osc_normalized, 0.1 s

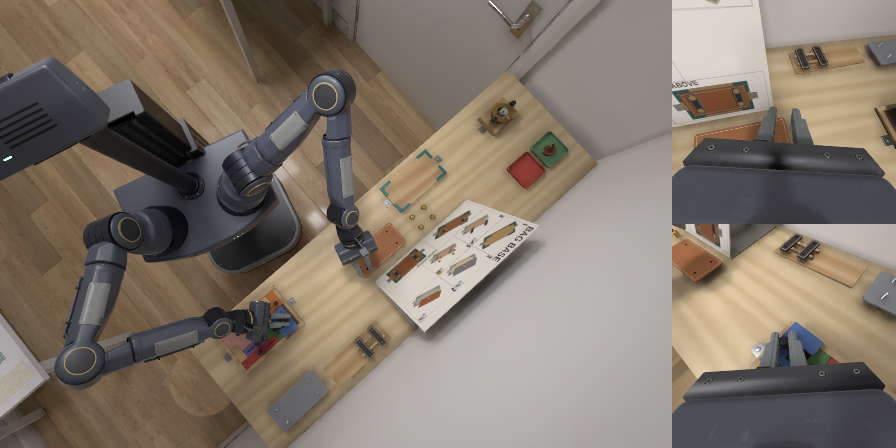R 488 89 58, 39 65 -65, 85 -52 0, 12. L 457 378 113, 75 -3 -67, -3 -100 0, 21. Base. Camera 391 305 1256, -9 5 -100, 45 90 1

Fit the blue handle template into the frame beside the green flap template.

[-0.005, 0.002, -0.040, 0.003, -0.006, 0.008, 0.99, 0.000, 0.000, 0.000, 0.000, 0.000, 0.000, 0.62, 0.000, 0.000, 0.000]
